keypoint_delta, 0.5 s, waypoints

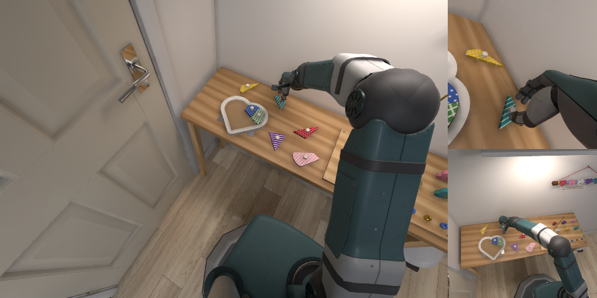R 240 639 586, 0 100 0, 7 0 100, 27, tips 15 26 125, 24 67 126, 7 68 125. Camera 689, 0 89 46, 100 0 0

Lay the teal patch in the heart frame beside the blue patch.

R501517499501500513499500488t500506500i500492500m500494500
